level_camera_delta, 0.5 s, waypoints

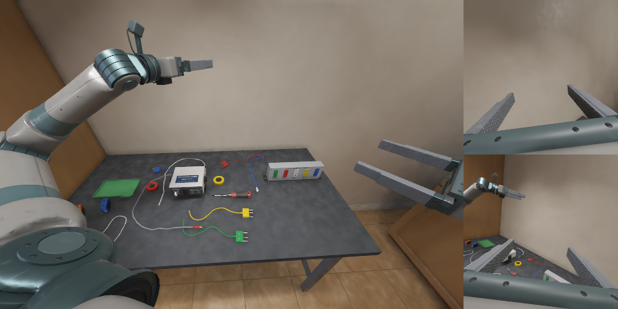R 345 241 307, -59 7 80, 80 -4 59, 128. L -134 95 639, 49 7 87, 87 -8 -48, 128. Base. Head 29 38. Camera 694, 0 61 79, 100 0 0

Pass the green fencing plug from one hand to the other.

R434588505488479479460 L501500501 B500500500
